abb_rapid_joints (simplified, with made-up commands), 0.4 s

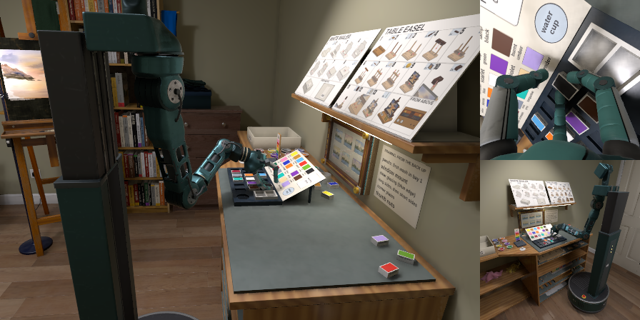R joints -53 7 110 -57 -67 -127, 462 260 872, 57 1 -82, -82 3 -57, 34, tips 0 -30 152, 18 11 152, -22 13 153. Torso joints 635. Base. Camera 186 -849 1361, 13 94 -32, 99 -13 3
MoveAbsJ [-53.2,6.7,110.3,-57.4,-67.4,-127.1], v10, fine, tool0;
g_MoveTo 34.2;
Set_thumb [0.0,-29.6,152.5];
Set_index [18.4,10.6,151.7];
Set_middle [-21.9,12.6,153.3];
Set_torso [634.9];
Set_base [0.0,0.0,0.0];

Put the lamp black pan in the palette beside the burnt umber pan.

MoveAbsJ [-53.2,8.1,109.4,-56.3,-69.0,-129.8], v20, fine, tool0;
g_MoveTo 19.1;
Set_thumb [0.0,-29.8,152.5];
Set_index [13.5,8.7,149.7];
Set_middle [-17.2,9.7,151.9];
Set_base [-0.2,0.0,0.0];
